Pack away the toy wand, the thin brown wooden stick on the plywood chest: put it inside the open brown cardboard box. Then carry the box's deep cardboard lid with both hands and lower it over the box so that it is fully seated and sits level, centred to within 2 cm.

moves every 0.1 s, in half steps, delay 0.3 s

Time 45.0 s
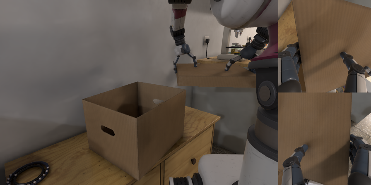C518 R637541468481587545596526490111t500443647i523571645m500571645r477572644e681427406 L577540503530595503593471478106t500554648i523431645m500431646r477431646e545453430

Ri500485504 L516506496497500500500m500510502
Rt500508500 L516496496t500502500
Lt500502500i500510503r500510503
Lt500503500r500509503
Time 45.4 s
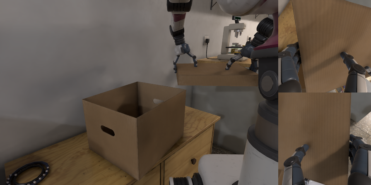C518 R637540467480588544596527490108t500445647i523570645m500570645r477571645e677424406 L577540502530595501593471479106t500555647i523431645m500431646r477431646e543460428

Rt500505500m500485503e500506503 Lm500510503
Rt500503501i500487503m500486503r500486503e516514499 Lt500501500
Rt500502501m500487503e533524494 Lt500498500i500513503m500512503r500512502
R487498504t500501501i500488503m500488503r500487503e544536492 Lt500494501i500515503m500515503r500514503
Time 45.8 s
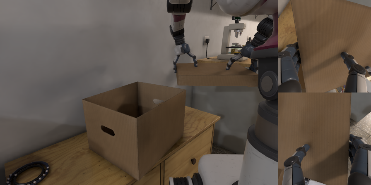C518 R637540467480588544596527490105t500447647i523569645m500570645r477571645e678424406 L577540503530595501593471478108t500556647i523430645m500430645r477430645e543461428

Rt500499500i500490503m500489503r500489503e546540490 Lt500491501i500517503m500516503r500516503
R486492502t500498500e529524492 L512492492i500516504
R481482504501494499500i500490502m500490502e503498497 L506484489499498499500t500492501
R469470502501492499500 L492474483499494499500t500493500r500514503
